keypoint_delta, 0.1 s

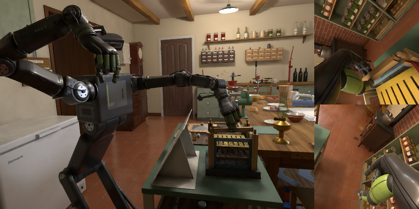R -158 27 678, 0 100 0, 87 0 -49, 22, tips 15 21 124, 15 72 125, 6 43 74, -10 40 66, -21 39 60. L 330 283 930, 34 94 -5, 16 0 99, 12, tips 15 -34 125, 24 -60 126, 6 -61 125, -10 -41 65, -21 -39 58. Base. Camera 514, -1 17 99, 100 4 0

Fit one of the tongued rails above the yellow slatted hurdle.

R500500500504500498496500502t500500500i500500500m500500500r500500500l500500500 L501501500499500496500500504t500498500i500501500m500500499r500500500l500500500 B500500500
